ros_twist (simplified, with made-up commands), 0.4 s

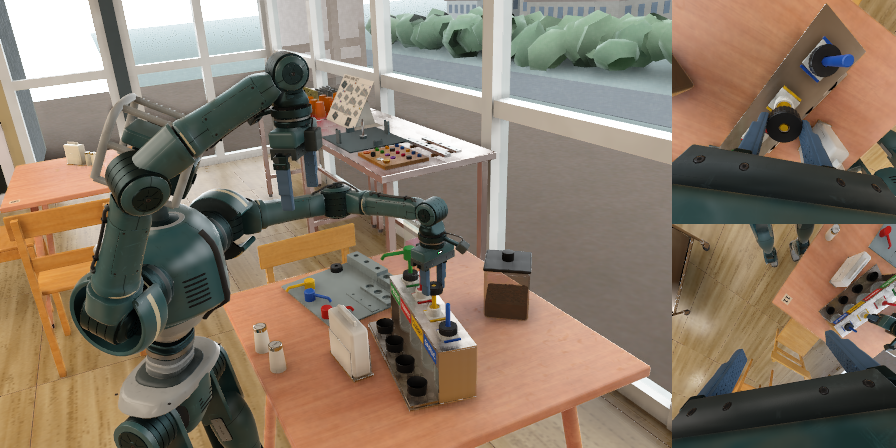R 406 -94 1466, 0 0 -100, 0 100 0, 110. L 570 314 1063, 0 0 -100, -57 -82 0, 43. Base. Camera 788 -996 1804, -31 87 -38, 95 30 -8

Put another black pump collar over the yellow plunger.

right_twist: {linear: {x: 0.000, y: 0.000, z: 0.000}, angular: {x: 0.00, y: 0.00, z: 0.00}}
right_gripper: {position: 0.110}
left_twist: {linear: {x: 0.000, y: -0.001, z: -0.011}, angular: {x: 0.00, y: 0.00, z: 0.00}}
left_gripper: {position: 0.041}
cmd_vel: {linear: {x: 0.000, y: 0.000}, angular: {z: 0.000}}
